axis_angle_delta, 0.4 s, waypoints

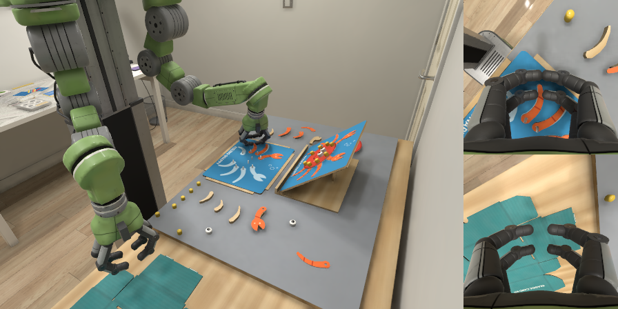R 419 -391 74, 0 0 -100, 36 93 0, 19, tips 18 -18 131, 18 18 131, -18 18 131, -18 -18 131. L 375 261 23, -22 26 -94, 75 66 0, 0, tips 18 8 130, 18 -5 130, -18 -11 131, -18 10 131. Base. Camera 845 -610 580, -47 71 -53, 85 52 -6

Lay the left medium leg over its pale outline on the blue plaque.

right position: 0.0 0.0 0.0; gripper: 1.9; thumb: 0.0 0.0 -0.1; index: 0.0 0.0 0.0; middle: 0.0 0.0 0.0; ring: 0.0 0.0 0.0
left position: -0.1 -0.1 -0.4; rotation: 0.67 0.73 0.12 0.1; gripper: 1.6; thumb: 0.0 0.8 0.1; index: 0.0 -1.1 0.1; middle: 0.0 -0.6 -0.1; ring: 0.0 0.5 0.0
base: 0.0 0.0 0.0
